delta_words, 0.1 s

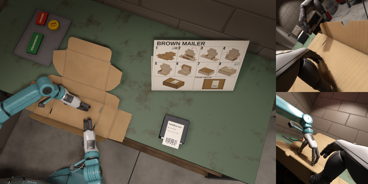R -238 1275 202, -29 75 59, 14 -58 80, 68, tips 16 3 124, 21 85 126, 4 86 125. L -298 1338 334, 5 99 12, -92 0 40, 94, tips 16 7 124, 21 -103 125, 3 -101 124. Base. Camera 2173, 0 96 29, 100 0 0

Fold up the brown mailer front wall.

R right 14 away 33 tipnear 3 cw 4 tipleft 3 close 19t499512500i500500500m500500500 L left 5 down 14 tipnear 1 cw 1 tipleft 1 close 3t499499500i501503501m502501501 B500500500
